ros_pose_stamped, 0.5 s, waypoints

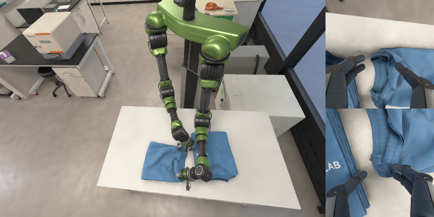R 364 328 878, 13 -2 -99, 64 -76 10, 57, tips 0 -37 145, 12 36 146, -12 37 147. L 510 457 874, 6 -7 -100, 65 -76 9, 66, tips 0 42 146, 12 -41 146, -12 -40 147. Base. Camera 667 536 1960, -33 -46 -83, -73 67 -8
right_pose: {position: {x: 0.3642, y: 0.3282, z: 0.8777}, orientation: {x: 0.936, y: 0.346, z: 0.059, w: 0.031}}
right_gripper: {position: 0.0565}
right_thumb: {thumb_x: 0.0000, thumb_y: -0.0374, thumb_z: 0.1450}
right_index: {index_x: 0.0115, index_y: 0.0360, index_z: 0.1462}
right_middle: {middle_x: -0.0115, middle_y: 0.0365, middle_z: 0.1468}
left_pose: {position: {x: 0.5104, y: 0.4573, z: 0.8739}, orientation: {x: 0.937, y: 0.347, z: 0.016, w: 0.045}}
left_gripper: {position: 0.0656}
left_thumb: {thumb_x: 0.0000, thumb_y: 0.0421, thumb_z: 0.1457}
left_index: {index_x: 0.0115, index_y: -0.0407, index_z: 0.1464}
left_middle: {middle_x: -0.0115, middle_y: -0.0404, middle_z: 0.1466}
base: {forward: 0.0000, left: 0.0000, turn_left: 0.000}

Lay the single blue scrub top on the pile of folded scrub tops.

right_pose: {position: {x: 0.3663, y: 0.3252, z: 0.8310}, orientation: {x: 0.934, y: 0.345, z: 0.058, w: 0.071}}
right_thumb: {thumb_x: 0.0000, thumb_y: -0.0377, thumb_z: 0.1451}
right_index: {index_x: 0.0115, index_y: 0.0364, index_z: 0.1463}
right_middle: {middle_x: -0.0115, middle_y: 0.0362, middle_z: 0.1461}
left_pose: {position: {x: 0.5150, y: 0.4548, z: 0.8314}, orientation: {x: 0.933, y: 0.349, z: 0.032, w: 0.079}}
left_gripper: {position: 0.0657}
left_thumb: {thumb_x: 0.0000, thumb_y: 0.0424, thumb_z: 0.1457}
left_index: {index_x: 0.0115, index_y: -0.0414, index_z: 0.1464}
left_middle: {middle_x: -0.0115, middle_y: -0.0414, middle_z: 0.1465}
base: {forward: 0.0000, left: 0.0001, turn_left: 0.000}
